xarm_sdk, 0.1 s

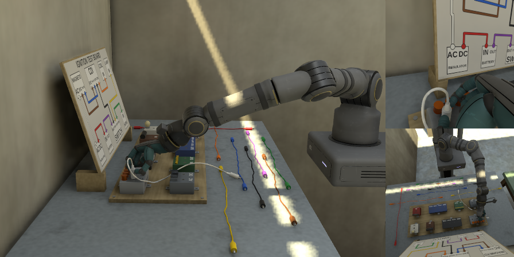R 701 200 64, 45 39 -80, 67 -74 2, 9, tips 15 24 91, 15 52 93, 5 38 53. Base. Camera 536 1273 470, 1 -97 -26, -100 -1 1
arm.set_servo_cartesian([701.5, 199.6, 63.8, 178.9, -36.6, 42.6])
arm.set_gripper_position(93)
arm.move_thumb(14.8, 23.9, 90.6)
arm.move_index(15.2, 52.4, 92.5)
arm.move_middle(5.0, 38.0, 53.1)
base.move(0.0, 0.0, 0.0)

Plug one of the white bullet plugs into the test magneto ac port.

arm.set_servo_cartesian([700.8, 197.9, 71.0, 179.4, -27.0, 46.4])
arm.set_gripper_position(106)
arm.move_thumb(13.8, 23.9, 90.6)
arm.move_index(14.4, 55.6, 91.5)
arm.move_middle(5.0, 36.0, 59.1)
base.move(-0.1, 0.0, 0.0)
